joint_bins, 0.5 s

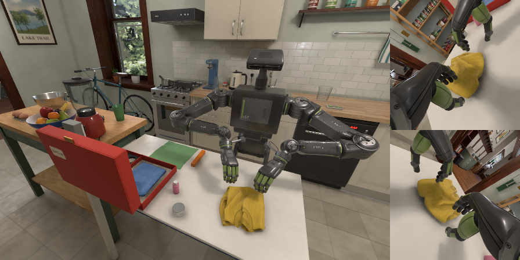R joints 69 40 -90 127 24 -66 60, 431 -39 874, 23 3 -97, 79 58 20, 50, tips 15 15 124, 21 79 125, 4 79 125, -13 79 122, -28 82 109. L joints 65 56 -87 131 27 -56 52, 425 112 870, 23 -3 -97, -78 59 -20, 49, tips 15 -15 125, 21 -79 125, 4 -79 126, -13 -79 122, -27 -82 110. Torso joints 392. Base. Camera 1110 73 1469, -81 -37 -45, -41 91 1

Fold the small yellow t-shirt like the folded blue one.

123 124 127 135 114 109 142 132 128 128 128 128 128 128 128 128 128 128 128 128 128 128 128 122 124 127 136 109 110 147 132 128 128 128 128 128 128 128 128 128 128 128 128 128 128 128 128 128 128 128
